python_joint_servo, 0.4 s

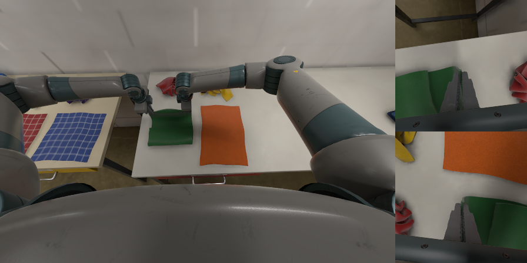R joints 75 8 -102 90 61 -74 -3, 606 57 894, 23 1 -97, -97 -4 -23, 4. L joints 74 48 -102 109 58 -67 -18, 594 269 895, 22 2 -97, 97 4 23, 6. Torso joints 840. Base. Head 0 62. Camera 121 2 1546, 47 0 -88, 0 -100 0
right.servo_j([1.309, 0.142, -1.786, 1.566, 1.061, -1.299, -0.061])
right.gripper.move(0.004)
left.servo_j([1.299, 0.836, -1.779, 1.895, 1.018, -1.175, -0.314])
left.gripper.move(0.006)
torso.move(0.840)
base.move(0.000, 0.000, 0.000)
head.move(0.000, 1.082)

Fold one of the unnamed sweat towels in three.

right.servo_j([1.313, 0.166, -1.838, 1.840, 0.866, -1.409, 0.207])
right.gripper.move(0.000)
left.servo_j([1.264, 0.921, -1.812, 2.164, 0.755, -1.242, -0.082])
left.gripper.move(0.008)
